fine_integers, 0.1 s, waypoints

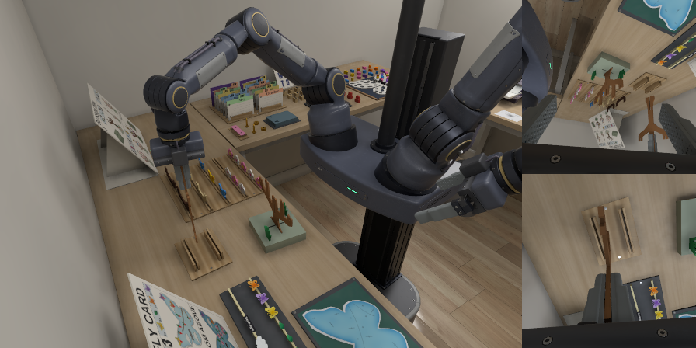R 611 -94 254, 1 0 -100, -96 29 -1, 4. L 282 328 313, 18 -66 -73, 97 26 0, 110. Base. Camera 816 547 731, -45 -68 -58, -82 57 -4
61139,-9433,25412,-18736,25154,-106,375,28249,32818,31335,15068,19693,-5991,11000,0,0,0

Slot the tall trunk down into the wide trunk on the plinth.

56798,-8298,28227,-14511,27824,-46,49,28272,32835,31332,15042,19716,-5903,11000,47,-26,1
